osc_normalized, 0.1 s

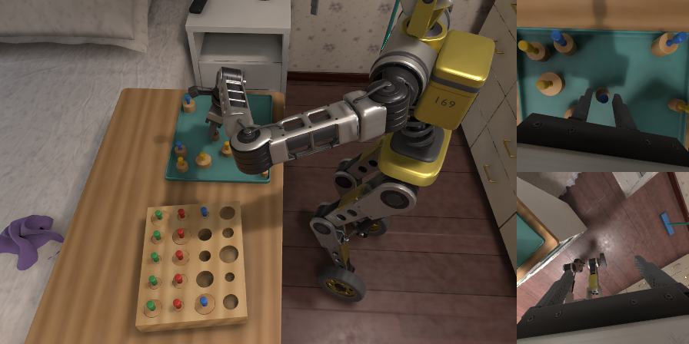R 380 -270 249, 0 0 -100, 0 -100 0, 110. L 511 222 59, 30 6 -95, 21 -98 0, 36. Base. Camera 13 878 923, 28 -53 -80, -89 -46 -1

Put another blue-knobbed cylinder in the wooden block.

[0.000, 0.000, 0.000, 0.000, 0.000, 0.000, -1.00, 0.000, 0.000, -0.003, 0.000, 0.000, 0.000, 0.34, 0.000, 0.000, 0.000]
